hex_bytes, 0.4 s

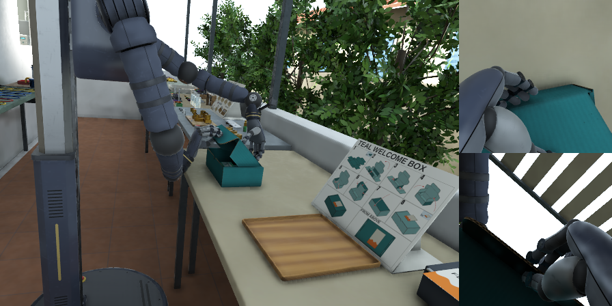R -12 268 1139, 93 -20 31, -22 -97 5, 0, tips 17 40 124, 25 54 126, 4 53 125, -12 49 121, -27 48 109. L 121 322 1167, -36 55 -75, -63 -74 -24, 80, tips 15 1 125, 21 -94 126, 4 -94 126, -12 -94 122, -27 -92 108. Base. Camera 1234, 3 28 96, 99 -11 0

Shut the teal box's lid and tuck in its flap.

80080B8187EF7F17FFFFF80080080080080080080080080080181380180080F8007DA8348217CA8047E22B4800800800800800800800800800800800800803812803800800800
